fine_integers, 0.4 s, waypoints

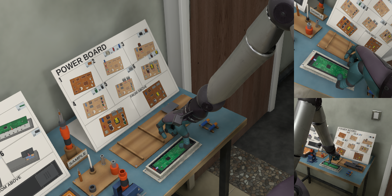R 487 231 54, -5 13 -99, 94 35 0, 35, tips 15 13 110, 15 82 113, 6 43 74, -9 40 65, -22 39 59. Camera -313 596 903, 75 -28 -60, -41 -91 -9
48725,23113,5356,-17186,-24860,-1173,3485,1510,1287,11038,1505,8198,11298,631,4346,7394,-943,4040,6542,-2157,3869,5896

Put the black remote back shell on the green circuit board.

61411,11542,5628,-17678,-25844,-114,3727,1511,1123,11195,1488,8241,11324,633,4347,7405,-944,4045,6554,-2143,3868,5901
